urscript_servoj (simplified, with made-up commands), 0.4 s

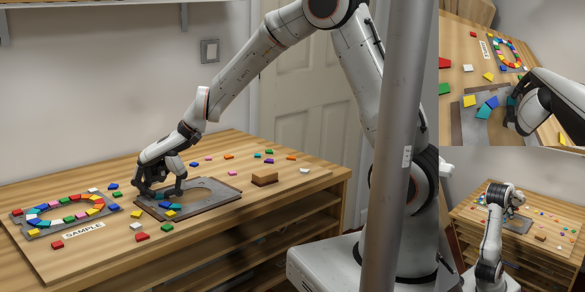R joints -28 23 110 46 28 -86, 548 362 15, 0 0 -100, 48 88 0, 10, tips 25 45 154, 25 88 156, 9 64 89, -14 61 80, -31 60 72. Torso joints 447. Base. Camera -536 608 550, 88 -34 -33, -36 -93 -1
servoj([-0.4886, 0.3985, 1.9213, 0.8055, 0.4888, -1.4949])
rq_move(237)
set_thumb([0.025, 0.045, 0.154])
set_index([0.025, 0.088, 0.156])
set_middle([0.009, 0.064, 0.089])
set_ring([-0.014, 0.061, 0.080])
set_little([-0.031, 0.060, 0.072])
set_torso([0.447])
set_base([0.000, 0.000, 0.0000])

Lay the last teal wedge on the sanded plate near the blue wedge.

servoj([-0.4902, 0.3989, 1.9208, 0.8048, 0.4876, -1.4926])
rq_move(225)
set_thumb([0.025, 0.041, 0.154])
set_index([0.024, 0.093, 0.156])
set_middle([0.009, 0.064, 0.090])
set_ring([-0.014, 0.062, 0.079])
